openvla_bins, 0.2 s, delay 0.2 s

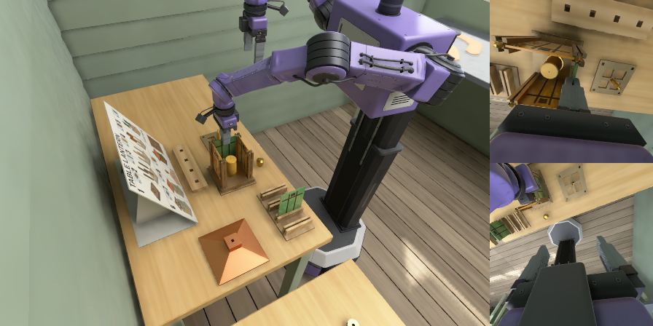R 27 -362 930, -2 69 72, -30 -69 66, 94. L -69 -81 1000, -2 70 72, -43 -65 62, 2. Base. Camera 806, 2 -69 -72

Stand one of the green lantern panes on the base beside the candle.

128 128 128 128 128 128 255 128 129 128 129 128 128 65 128 128 128
